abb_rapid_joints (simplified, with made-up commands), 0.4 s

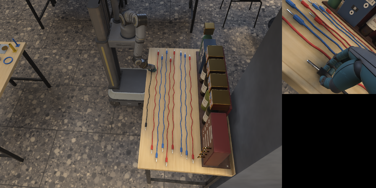R joints 53 53 -18 120 93 52 -150, 259 -243 12, 0 17 -99, 100 3 0, 10, tips 13 30 102, 18 53 104, 4 54 103. Torso joints 576. Base. Camera 348 -1373 1476, -9 52 -85, 99 9 -5
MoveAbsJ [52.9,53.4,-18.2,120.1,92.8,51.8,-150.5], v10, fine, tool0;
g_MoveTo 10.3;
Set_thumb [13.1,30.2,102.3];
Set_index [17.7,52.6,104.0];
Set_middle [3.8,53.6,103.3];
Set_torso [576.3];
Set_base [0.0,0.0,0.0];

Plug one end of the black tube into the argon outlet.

MoveAbsJ [52.9,53.7,-18.3,120.0,92.7,51.6,-150.3], v10, fine, tool0;
g_MoveTo 0.0;
Set_thumb [15.1,42.1,98.3];
Set_index [17.3,40.2,100.3];
Set_middle [3.8,48.6,103.3];
